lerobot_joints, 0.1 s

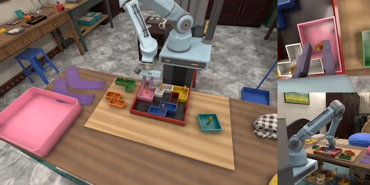R joints 56 48 51 135 -146 35 -82, 507 -93 78, 54 4 -84, 5 -100 -1, 24. Torso joints 511. Base. Camera 1033 124 625, -62 -30 -72, -36 93 -8
{"j1.pos": 56.3, "j2.pos": 48.5, "j3.pos": 51.4, "j4.pos": 135.1, "j5.pos": -146.1, "j6.pos": 34.5, "j7.pos": -82.3, "grip.pos": 33, "t1.pos": 510.6, "forward.pos": 0.0, "left.pos": 0.0, "turn_left.pos": 0.0}

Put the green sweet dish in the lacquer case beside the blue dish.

{"j1.pos": 58.8, "j2.pos": 41.4, "j3.pos": 50.2, "j4.pos": 134.1, "j5.pos": -138.4, "j6.pos": 23.6, "j7.pos": -84.7, "grip.pos": 33, "t1.pos": 510.5, "forward.pos": 0.1, "left.pos": 0.2, "turn_left.pos": 0.0}
